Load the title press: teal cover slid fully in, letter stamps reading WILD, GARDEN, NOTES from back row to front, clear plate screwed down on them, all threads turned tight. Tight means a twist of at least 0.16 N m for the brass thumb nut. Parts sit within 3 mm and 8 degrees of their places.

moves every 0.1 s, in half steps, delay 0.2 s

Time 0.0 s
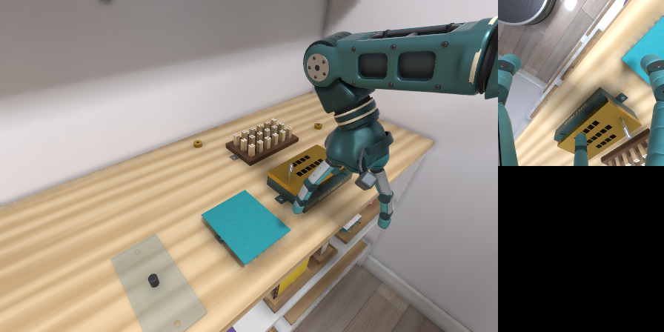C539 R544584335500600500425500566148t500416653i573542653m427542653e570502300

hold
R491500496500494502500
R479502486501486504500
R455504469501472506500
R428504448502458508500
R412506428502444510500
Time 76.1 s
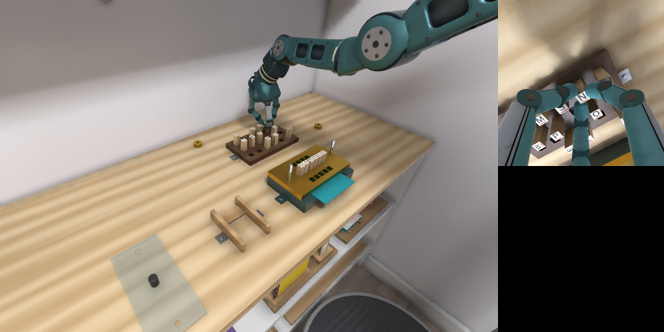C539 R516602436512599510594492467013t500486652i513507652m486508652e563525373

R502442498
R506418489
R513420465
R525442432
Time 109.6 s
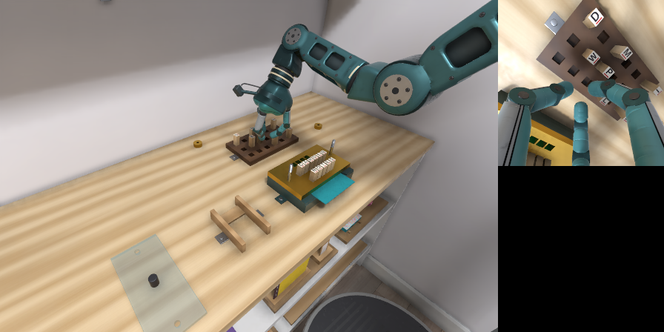C539 R514594407491598518560491580022t500480652i517510653m484509652e570539359

R482518512502480502500
R493528504
R500530500
R502526500500500500500
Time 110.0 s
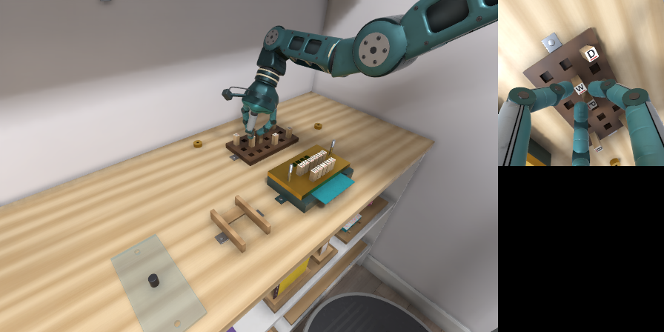C539 R505598413486597517534489593022t500480652i517510653m484509652e561526370

R502516500
hold
hold
Rt500501500i498499500m501499500
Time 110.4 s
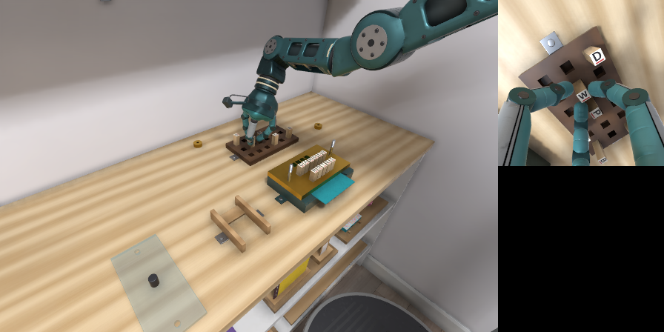C539 R505602413486597517534489593022t500480652i517510653m484509652e559524371

Rt500504500i495497500m504498500
hold
R498500500t500504500i495497499m504498500
Rt500499500i499499499m502499500
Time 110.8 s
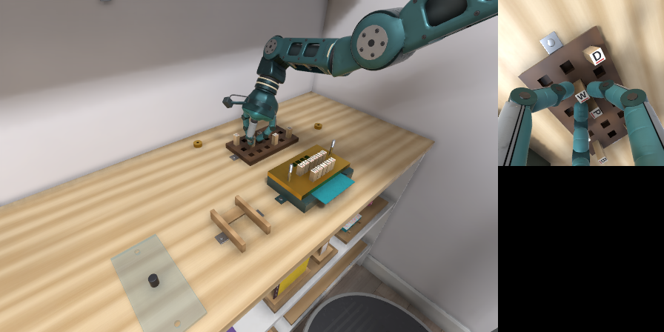C539 R505602413486597517534489593017t500482652i514508653m485509652e560524371

Rt500502499i495497498m504497498
Rt500506497i492495495m508495495
Rt500507497
R500498500t500507497i494496497
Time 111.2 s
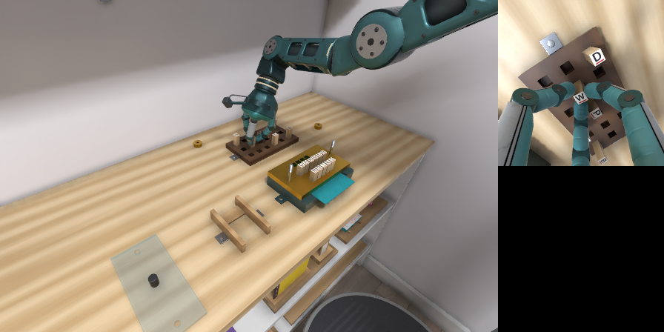C539 R505602414486597517534489593014t500483652i512507652m487508653e559524371

R500484500t500507497i497498498m507495496
R500464500i497498499m507495496
R502438498500504500500m507495496
R507416493500510500500m507495496
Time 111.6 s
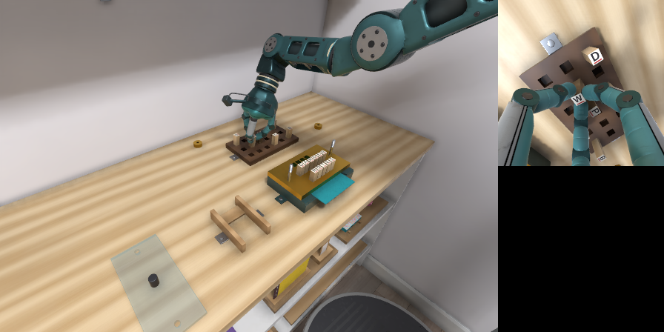C539 R505600414486597517534489593011t500484652i509505651m488507652e560524371

R516424478500526500500i497497498m507494496
R528448466500546500500m507494496
R539476451500566498500m507494496
R545490442500580500500i497497499m506494496
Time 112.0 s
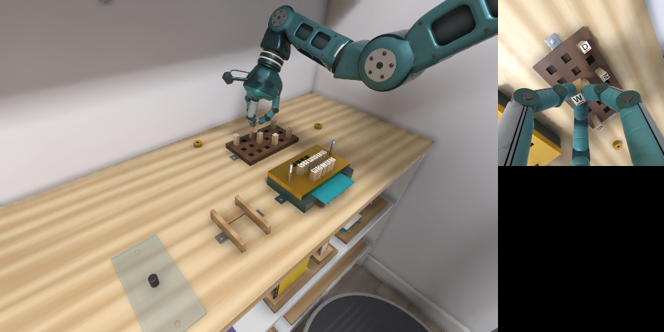C539 R507585411488597519546488588011t500484652i509505651m488507652e564531366

R548500437500588500500i497497499m506494496
R550502437500588500500i498497499m506493496
R549502439500588500500i497497498m506493496
R549500439500588500500t500507497i498497498m506493496
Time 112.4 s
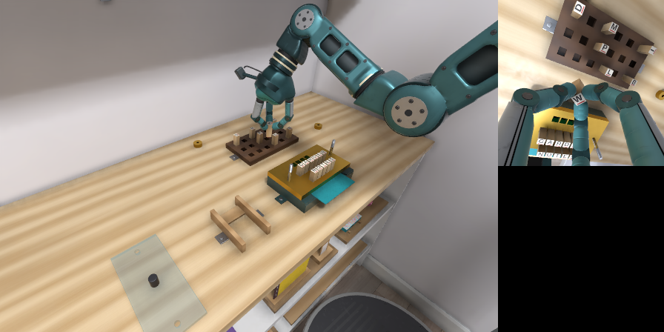C539 R516583401499597523582488556011t500484652i509505652m488507652e573545351

R547500441500584500500i498497498m506493496
R544500446500578500500i498498499m506493496
R534502458500560500500i498498499m506493496
R521502473500540500500i498498499m506492496
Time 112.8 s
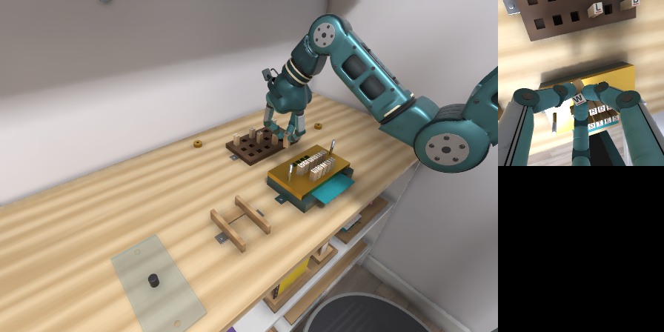C539 R528583387513597519599489490011t500484652i509505651m488507652e582552337

R511502485500520500500i498498499m506492496
R503500495i498498499m506492496
Ri499498499m506492496
R500500500500500498500i499498499m506492496
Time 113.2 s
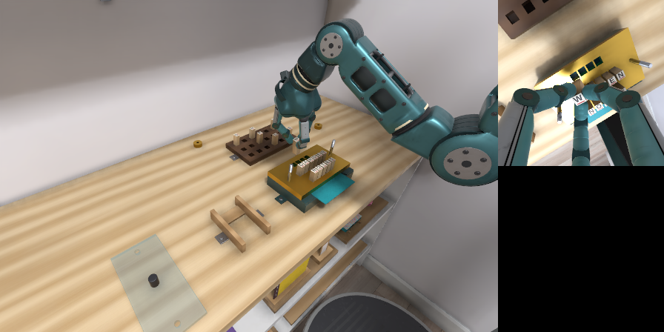C539 R532583382517597515593489466011t500484652i510506651m488507652e586554331

R500500500i499498499m506492496
Ri499498499m506492496
R503502504495500507500i499498500m506492496
R507504507489500515500i499498500m506492496
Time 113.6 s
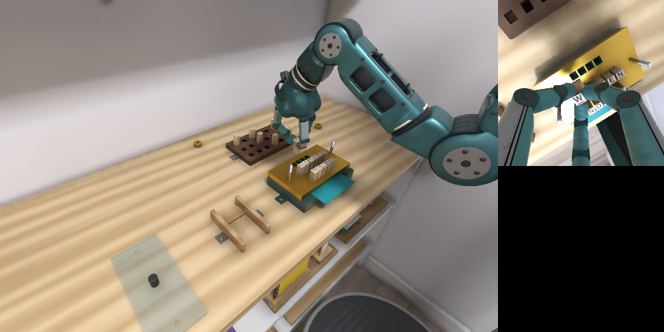C539 R532583382517597515593489465011t500484652i510506651m488507652e586554331

R510506508486500519500i499497499m506492496
R510508508486500519500i499497499m506492496
R505522505491500514500i499497499m506492496
R502540502i499497499m506492496
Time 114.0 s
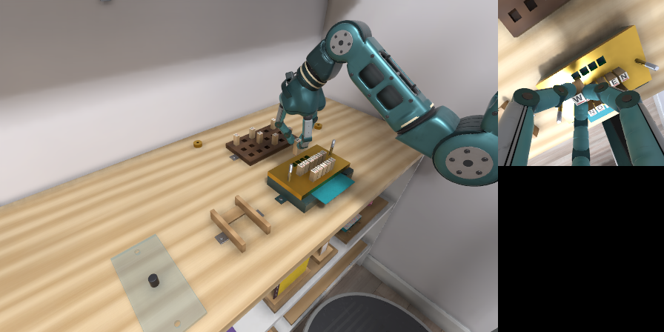C539 R533584382509599509594494466011t500484652i510506652m488507652e588554332

R500546498i499497499m506492496
R500540498i499497499m506492496
R500524500500498500500i499497499m506492496
Ri499497499m506492496
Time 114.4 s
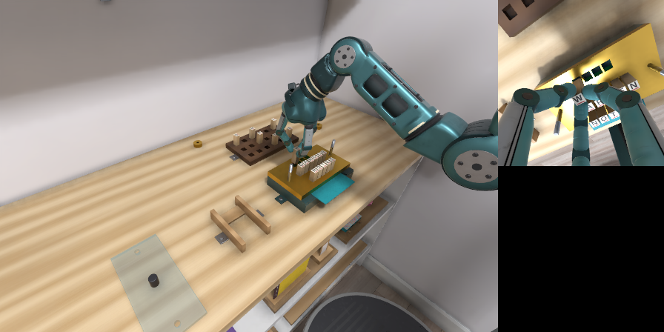C539 R533592383503600504594499466011t500484652i510506652m488507652e591555330

Ri499497499m506492496
R500500500i499497499m506492496
Rt500506497i499498499m505493497
R500504500t500503499i500499500m502497499
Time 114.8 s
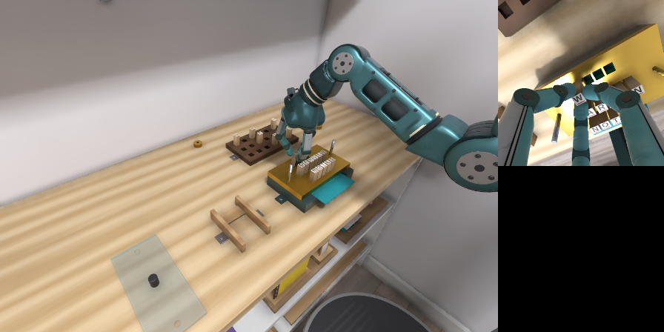C539 R533594383503600504594498467011t500484652i510506652m488507652e592555329

R500506500t500499500m499500500
R500508500i501501500
R500508500t500498500i502501500m499501500
R500504500t500498500i503502500m498501500
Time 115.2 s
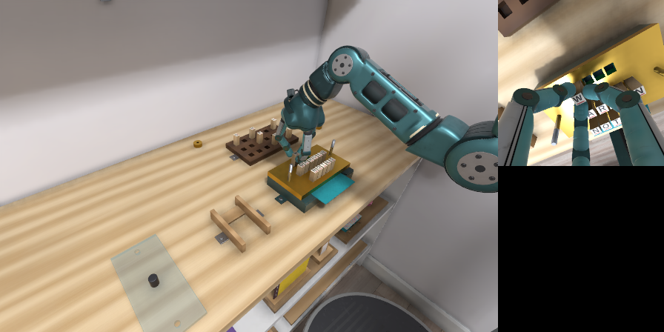C539 R533594383503600504594498467012t500483652i510506652m487508652e592555329

R500498500
R502484500t500499499m497502500
R500466500
R498462511502494500500t500501500i503502500
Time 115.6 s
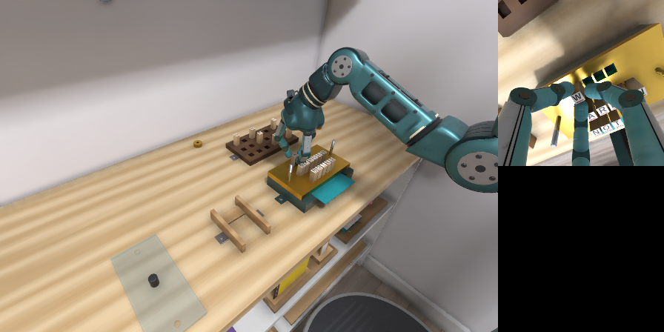C539 R533595383503600504594498467017t500481652i513507652m485508652e592555329

R495470524502482500500i504502500
R492480549506462499500t500500501m499500501
R488486572508444498500
R487486593510430498500
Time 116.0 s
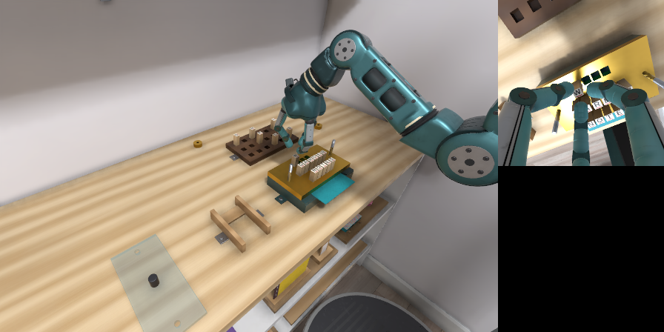C539 R533588386503600506597499475020t500481652i515509652m484509652e590554332

R485486603512422498500
R483486606514418499500
R483486606514418499500
R483484606514418499500
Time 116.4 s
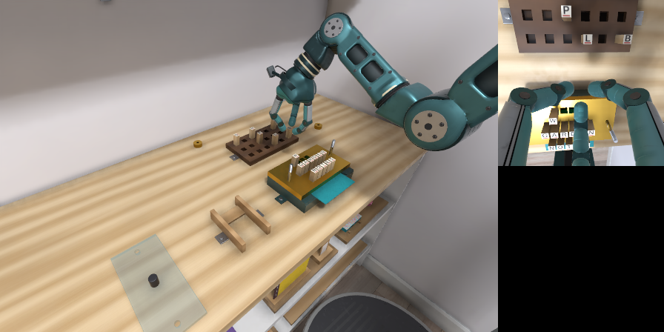C539 R530585406499599514597497526022t500481652i517510652m483510653e583549347

R483484606514418499500
R485486593512426500500
R488488582510436498500
R491492567508448498500
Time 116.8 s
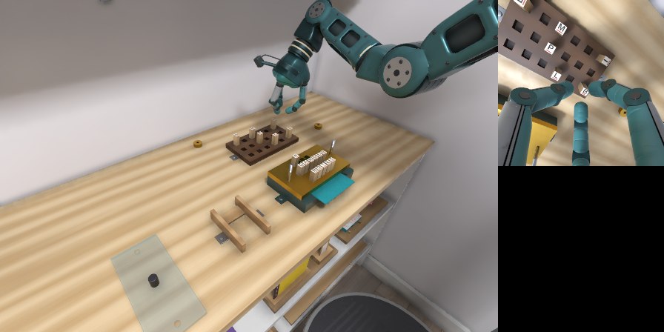C539 R526582428489597521566491574022t500481652i517510652m483510653e575536368

R494494548506462499500
R495496527504476499500
R499498513502488500500
hold
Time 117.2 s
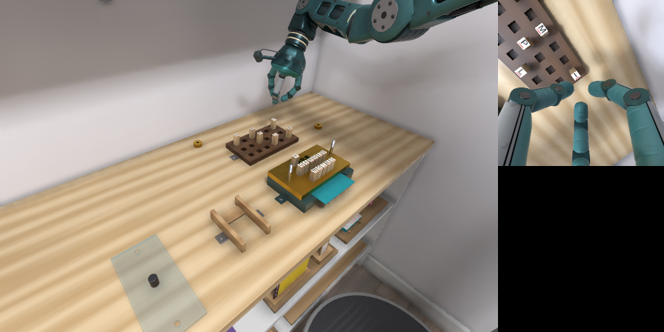C539 R524581440483596521538487592022t500481652i517510652m483510653e570516384

R500500500
hold
R500502498
R500514498e502518498
R500530500e500534498
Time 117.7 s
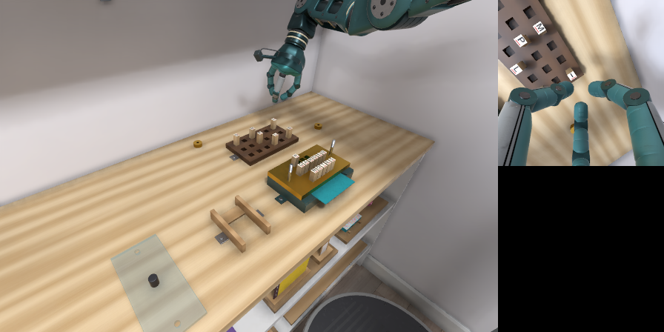C539 R524580441482596521535486593022t500481652i517510652m483510653e569511387

R500546500e500544500
R500554502e498540502
R500554500e498540502
R500548500e500540502
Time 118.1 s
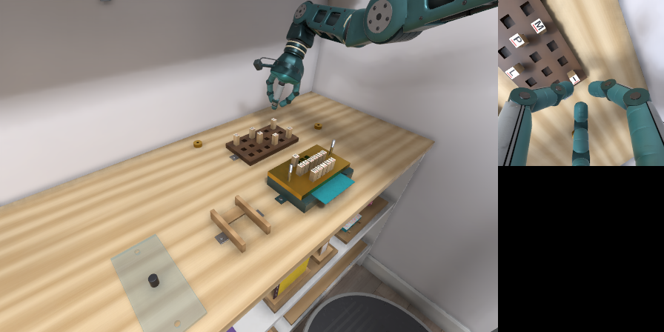C539 R524588441483596521535486593022t500481652i517510652m483510653e569517387

R500542500e500542500
R500538500e500546500
R500528500e501548496
Re502530498
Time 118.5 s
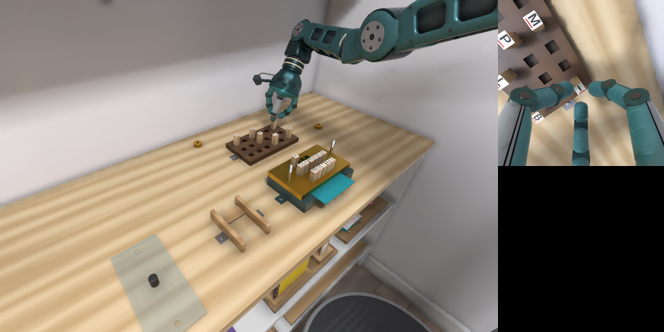C539 R524598441483596521535486593022t500481652i517510652m483510653e568525387

hold
hold
hold
hold
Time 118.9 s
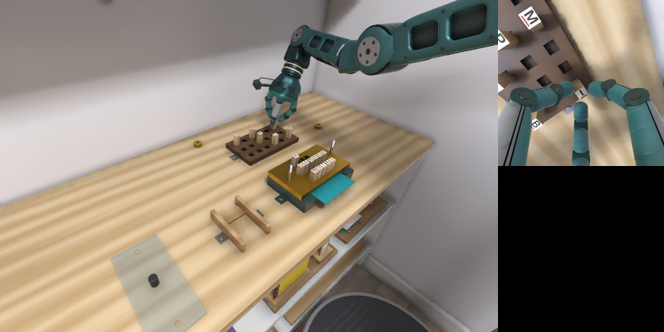C539 R524600441483596521535486593022t500481652i517510652m483510653e569532387

R500508500
R500512500
R500512500502498502500
hold
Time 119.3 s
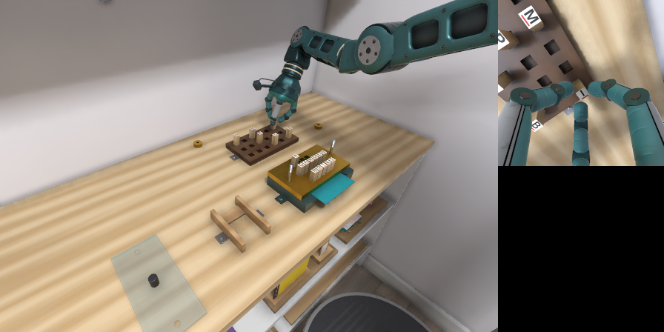C539 R524601441483596521535486593022t500481652i517510652m483510653e569531387

R500504500500500500500
hold
hold
hold
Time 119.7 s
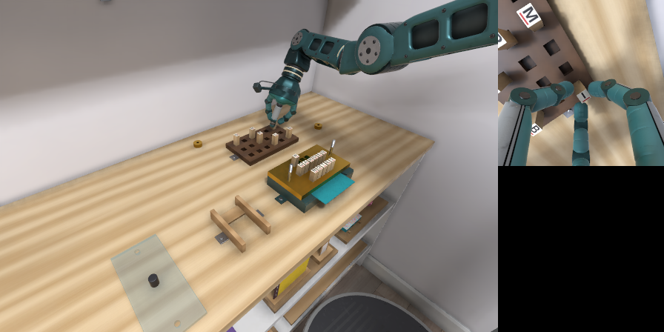C539 R524602441482596521535486593022t500481652i517510652m483510653e569532387

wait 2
Rt500505500i496498500m505497500
hold
Rt500505500m505497500
Rt500501500m501499499
Rt500503498i496498498m505497497
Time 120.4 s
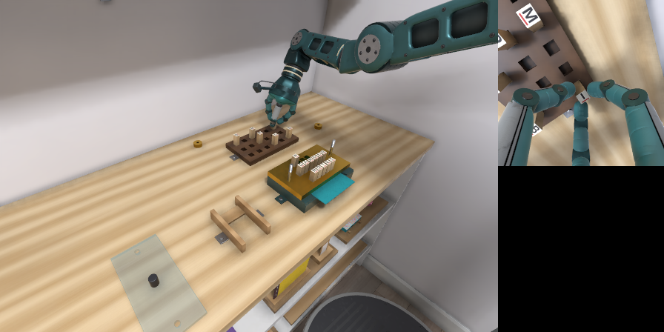C539 R524602441482596521535486593016t500484653i515509652m486508653e569531387

Rt500507497i492495496m509495495
R500488500t500507496
R500468500
R500452500t500506497
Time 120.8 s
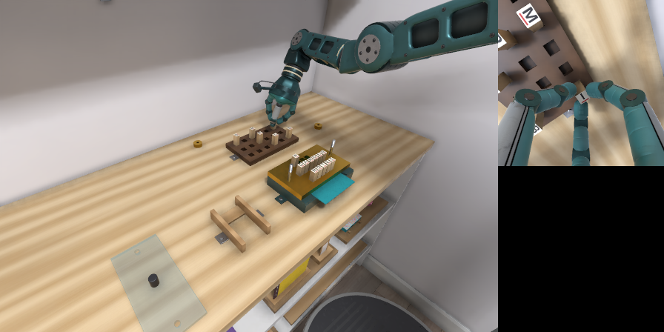C539 R524602441482596521535486593014t500485652i514508652m487508652e569531387

R500446500
R498450502504504499500
R494460509512510498500
R489460508522520497500
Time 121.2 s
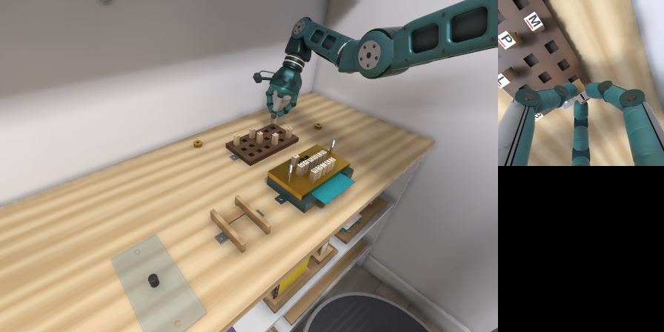C539 R524594441482596521535486593013t500485652i513508652m487507652e569533386

R488446502529530500500
R491434496533536503500
R495428485532540508500
R504426462529548512500
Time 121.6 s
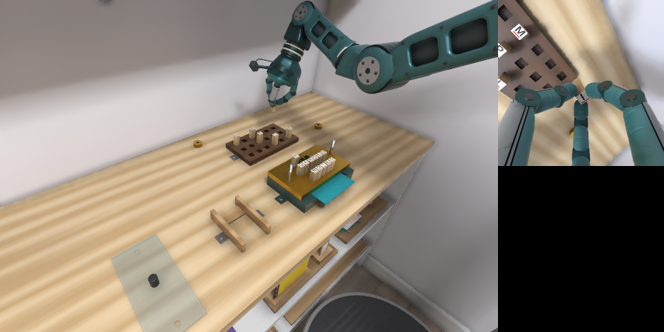C539 R522584443487592536546473584013t500485652i513508652m487507652e569541380

R513424444526552519500
R522436418519560525500
R531452395510566529500
R535484382496568529500
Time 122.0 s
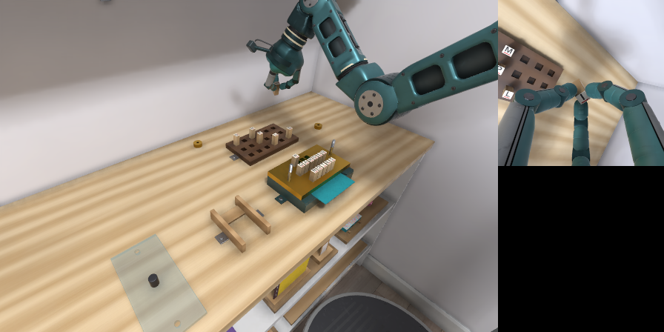C539 R523568437495581558573463558013t500485652i513508652m487507652e569552368

R534514381483568528500
R529544384472566522500
R522562391466562515500
R516572401463560510500
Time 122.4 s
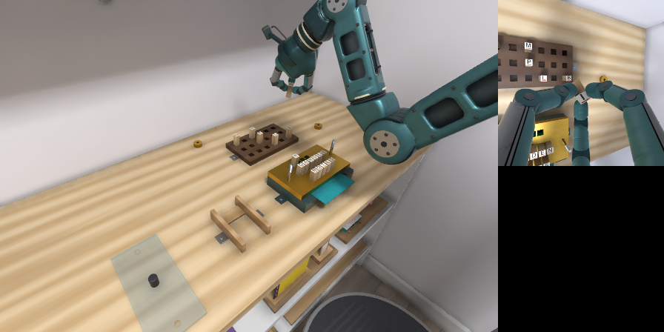C539 R529563417505581559595478522013t500485652i513508652m487507652e572563352

R513572407464556505500
R509560427472544502500
R506540450482530500500
R503520475490516500500
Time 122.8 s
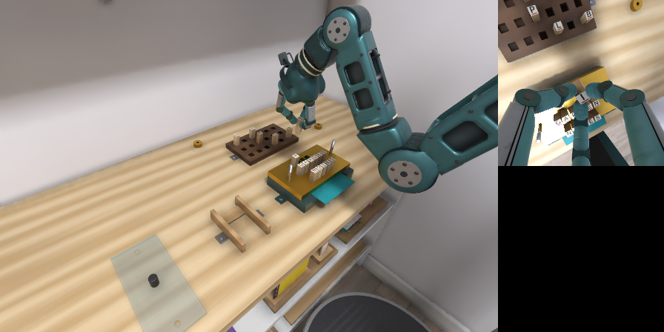C539 R534578392518594529597489478013t500485652i513508652m487507652e576569341

R500508492
R500502500
hold
hold
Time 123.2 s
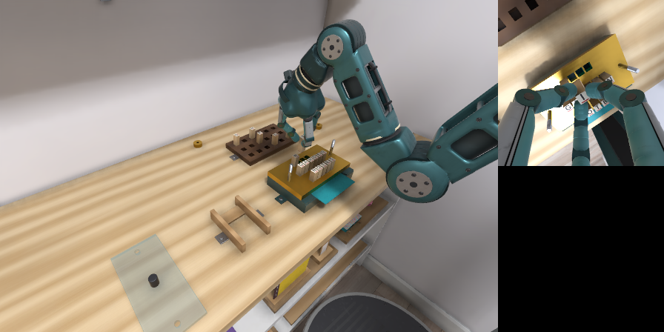C539 R535583384521596518593487465013t500485652i513508652m487507652e578570338

R500504502493500504500
R503510505485502507500
R503526505487502505500
R500542502
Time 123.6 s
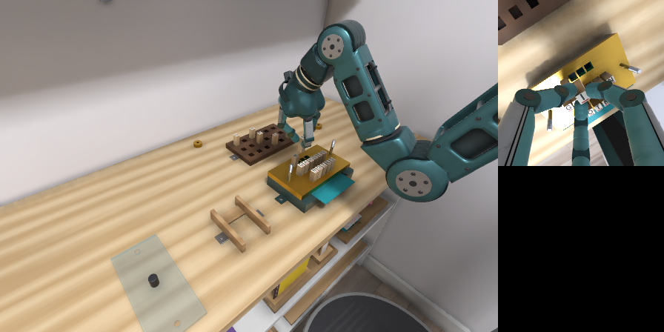C539 R535584384520597517593487465013t500485652i513508652m487507652e578570338

R500546500
R500538498
R500524500500500502500
hold
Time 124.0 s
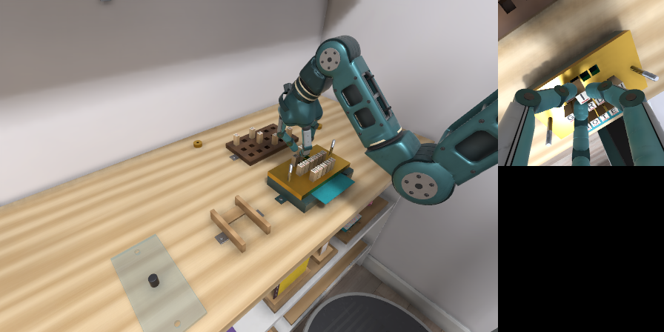C539 R535592385518598511593486465013t500485652i513508652m487507652e581571338

Rt500505498i494496497m507495497
Rt500504498i496497497m505496497
Rm505495497
Rm505495497
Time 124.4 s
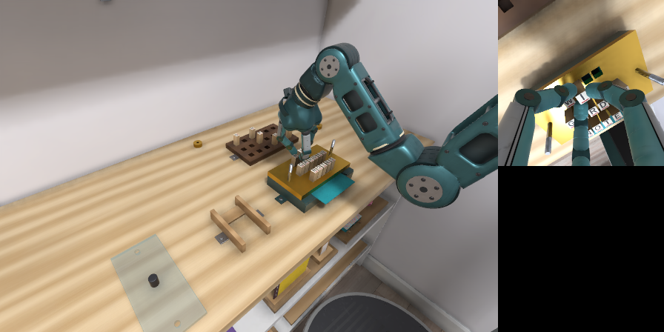C539 R535594385517598511593487465013t500485652i513508652m487508653e583572336

Rm505495497
Rt500504499m505495497
Rm505495497
Ri495497498m505495497
Rm506495497
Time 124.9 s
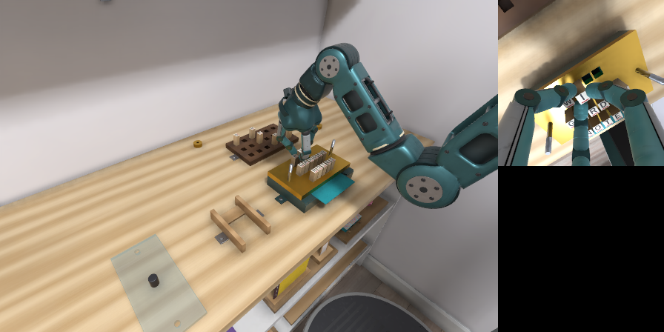C539 R535594385517598511593487465014t500485652i513508651m487507652e583572336

Rt500505498m506495497
Rt500503499i496498499m504496498
R500504500t500501499i499499499m501499499
R500508500t500499500i501500500m499500500
R500510500t500498500i501501500m499501500
R500506500t500498500i502501500m498501500
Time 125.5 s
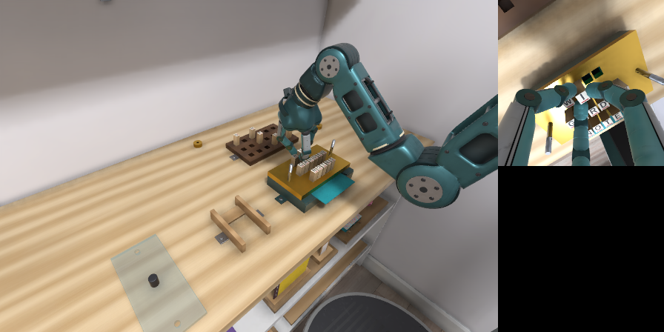C539 R535594385517598511593487465014t500485653i514508652m487508653e583572336

Rt500498500i502501500
R502496500m497502500
R502480500t500499500m496502501
R498466502i499500500m496502501
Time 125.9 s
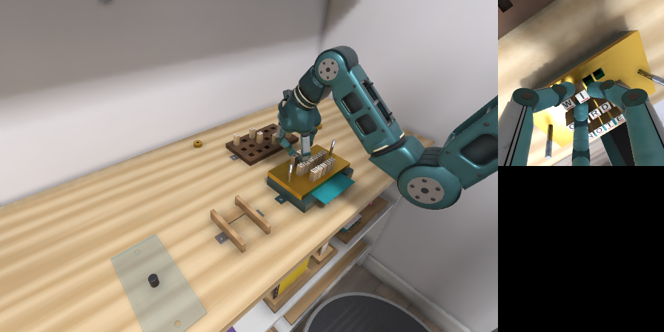C539 R535595385517598511593487465018t500482653i515509652m487508652e583572336

R493470516t500499500m498501500
R485484536500500502500i501500500
R471502567
R460516594499500504500
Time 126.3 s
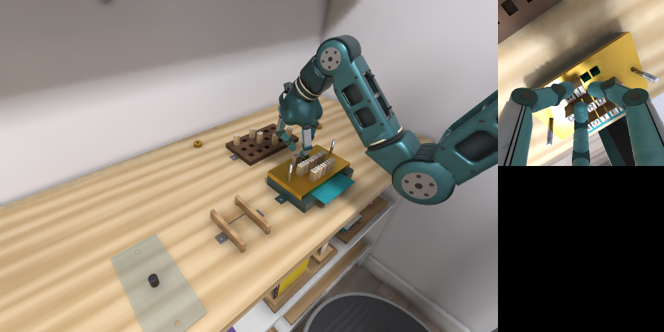C539 R535590386517598511593487465021t500481653i516509652m483510653e581571338

R453522610499498506500
R455522609499498506500
R463518587501500506500
R476516560501500506500
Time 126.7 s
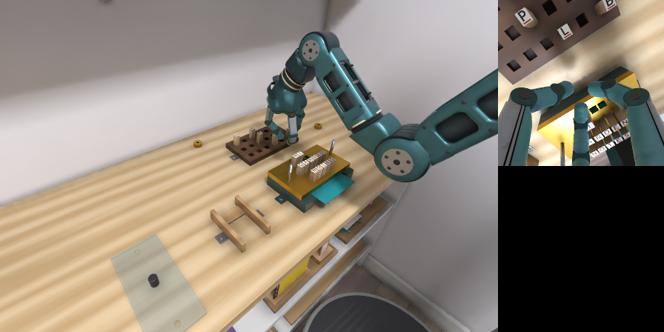C539 R528593403515598510593489466023t500481653i517510652m483510652e574566349

R488522529
R496530511
R500532500
R500526500
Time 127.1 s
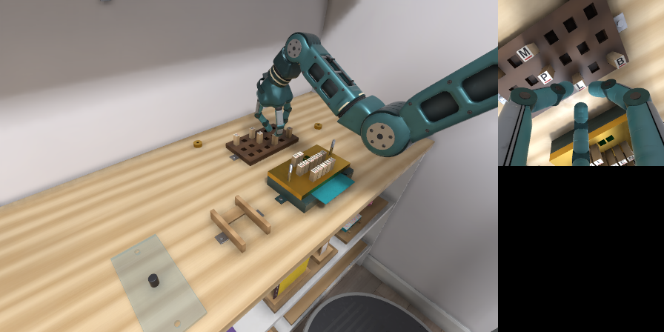C539 R522596417513599509594491466023t500481653i517510652m483510652e571560358

R500514500
hold
hold
Rt500501500
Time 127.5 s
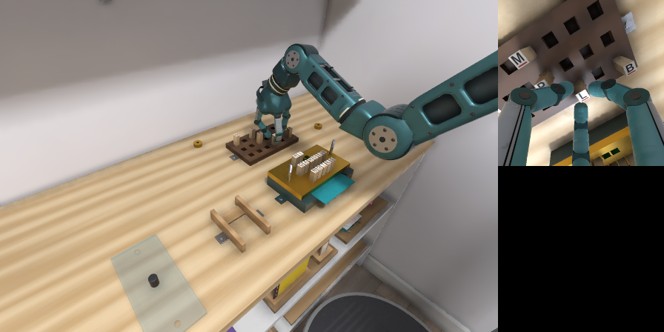C539 R522602417512599510594492466023t500481653i517510652m483510652e572561356

Rt500505500i496498500m504498500
hold
Rt500505500m504498500
Rt500506500i496498500m504497500
Rt500502499i498499499m503498499
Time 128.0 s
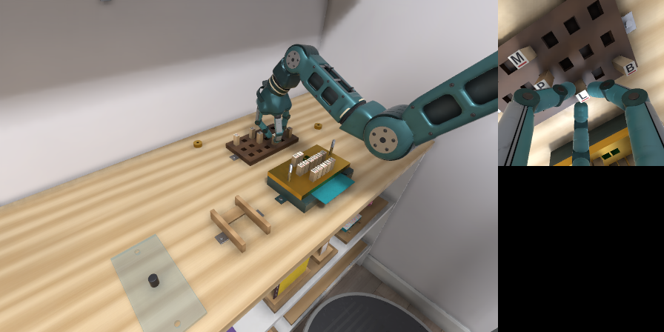C539 R522602417512599510594492466017t500484653i515509652m485509652e572561356

Rt500505497i493496496m507496496
Rt500506496i491495495m509495495
hold
R500490500i493496497
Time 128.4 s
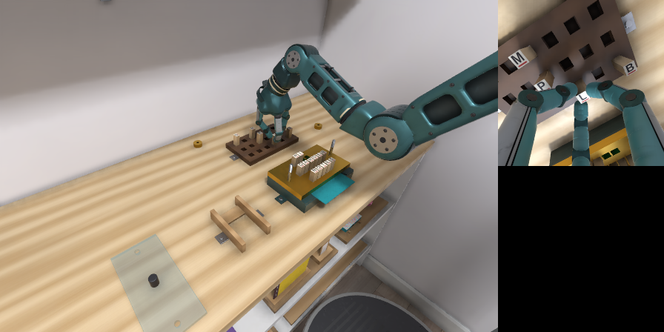C539 R522602417512599510594492466014t500486653i514508652m486508653e572561356

R500474500
R500448498
R503424495
R512422479
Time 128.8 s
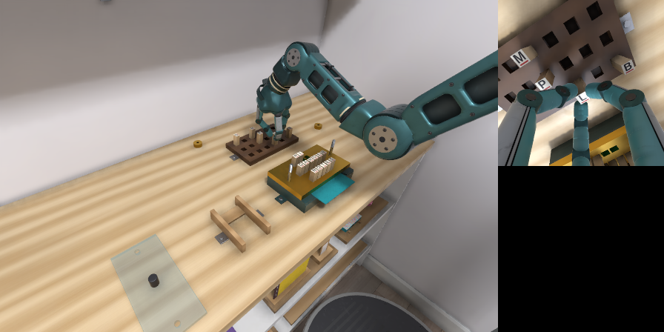C539 R522601417512599510594492466013t500486652i513507652m486508652e571561357

R524436458
R537460433
R549482412
R555498403
